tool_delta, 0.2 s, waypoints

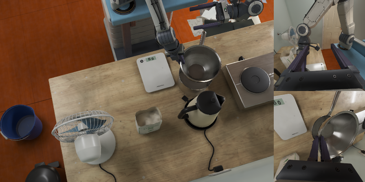R 203 1141 563, 39 92 -3, 92 -39 -6, 6. L 234 938 670, -98 15 -11, -13 -9 99, 80. Camera 1365, -1 94 34, 100 1 0

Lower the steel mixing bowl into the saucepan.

R500502502499500500494 L500500500
